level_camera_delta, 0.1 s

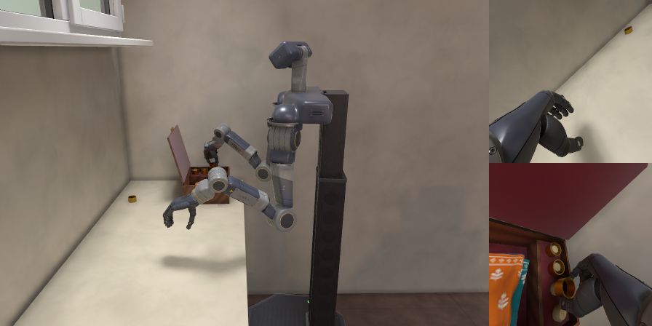R -174 608 1982, 17 97 20, -77 0 64, 22, tips 15 21 125, 15 70 125, 6 45 63, -11 43 56, -22 41 51. L -234 610 1240, -17 98 3, 97 18 -15, 49, tips 15 -15 125, 21 -79 125, 4 -79 125, -13 -80 121, -28 -82 109. Base. Camera 1542, 0 29 96, 100 0 0

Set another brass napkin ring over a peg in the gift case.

R500508509500501500485t501516497i502485496m500500500r500500500l501499501 L500500500500500500499t500499500i500501500m500501500r500501500l500500500 B500500500
